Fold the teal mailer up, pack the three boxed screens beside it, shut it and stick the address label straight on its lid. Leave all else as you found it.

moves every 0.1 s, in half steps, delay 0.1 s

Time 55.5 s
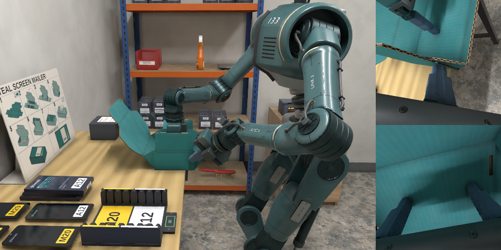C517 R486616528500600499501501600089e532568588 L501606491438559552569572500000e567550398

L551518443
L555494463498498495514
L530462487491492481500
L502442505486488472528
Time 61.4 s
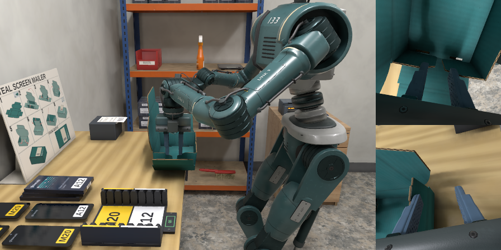C517 R479588563432568475483518597052e567563631 L486602497499600500600501499027e524552432

L501520503
L502520501499498497500
hold
L503520499499500497500
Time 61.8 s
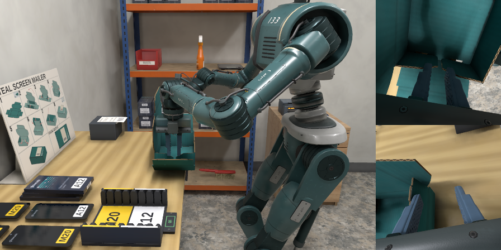C517 R479588563432568475483518597052e567563631 L486602497499600500600501499022e524552432

hold
R499502497 L501520498499500497504
R499498478502500501500 L501518498500500500500
R499496458503502499500 L501516498499500502505
R499500447507506499500 L501516498499500502500
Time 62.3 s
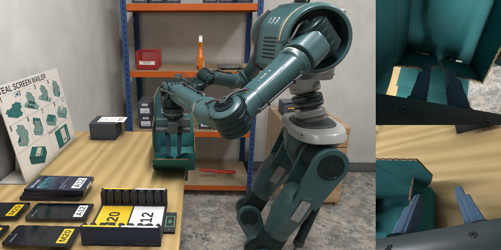C517 R479588561431568475483518597052e567564629 L486602497498600500600502499023e524552432

R500510450511512500500 L501516498499500502500
R503522453515516500500
R503532458515516500500
R504540467515514500500
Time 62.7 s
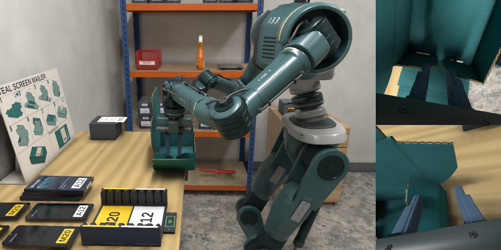C517 R480590551430570486491510599051e561573616 L486602498496600500600504499025e524552432

R503548477515514500500
R502554490510510498500
R500556500503502497494e510504498 L502518496
R500558504e512500507
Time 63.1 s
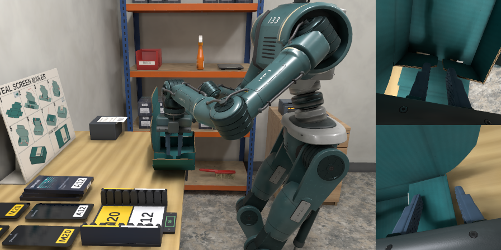C517 R480600545429570500501500600052e562578606 L486602498496600501600504499025e524552432

R498556506501500498483e511502505
R489544510501500487500
R481530514501500478484
R483514514499500482500
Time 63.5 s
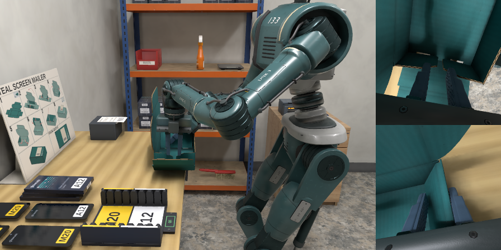C517 R479610547433574500500500600028e561578606 L486602498496600501600504499025e524552432

R493504517501500492490
R497500518503502497500
R497498518504502500490
R496496514505504498490
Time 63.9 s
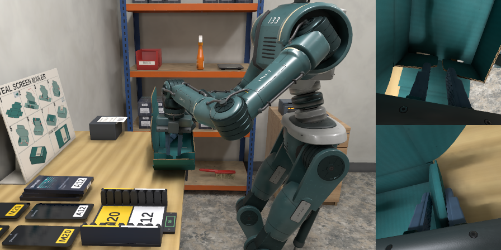C517 R478610548437577497499503600019e560577608 L486602498496600501600504499025e524552432

R495494511505504498491
R495496507504502500493
R496498505504502502495
R497500503502502501495
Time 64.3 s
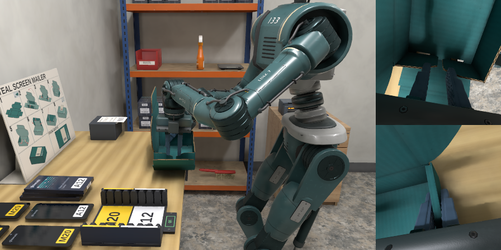C517 R478609549437578499500501600010e560577608 L486602498496600501600504499025e524552432

R497498503502502501495
hold
R497500503500502500500
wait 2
R497506503500502500507
R497514501
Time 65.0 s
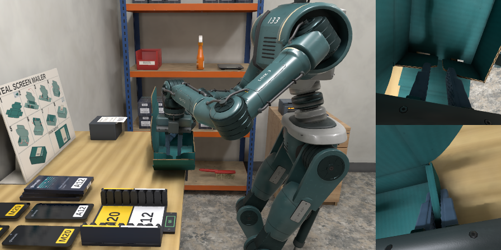C517 R478610549437578499500500600009e560577608 L486602498496600501600504499025e524552432

R497520501
R499528502
R500534500501502498507
R502534501
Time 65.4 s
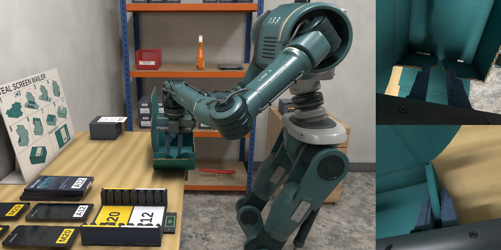C517 R478611549437577499500501600010e561577608 L486602498496600501600504499025e524552432

R502526501505502498500
R501520503512502498500
R499518502514502502500
R499518502515504500500
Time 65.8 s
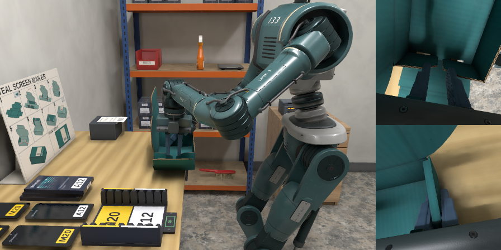C517 R478613550437578502499497600010e560577606 L486602498496600501600504499025e524552432

R499518502513504501507
hold
R499518502508504501507
R499518502506504501500
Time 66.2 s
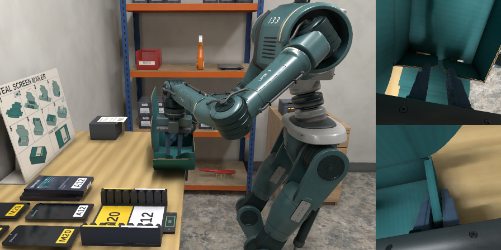C517 R478613550437578504499493600012e560578606 L486602498495600501600505499025e524552432

hold
hold
R500518500506504501510
R500518500506504501508
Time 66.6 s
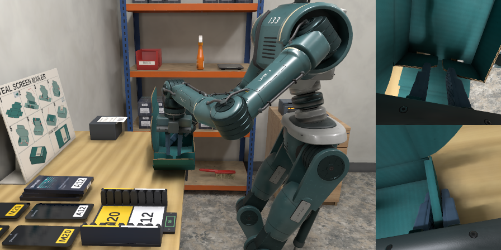C517 R478614550438578506499492600021e559578605 L486602498496600501600504499025e524552432

hold
hold
R502500496497502503508
R503474493486502503500e504496515
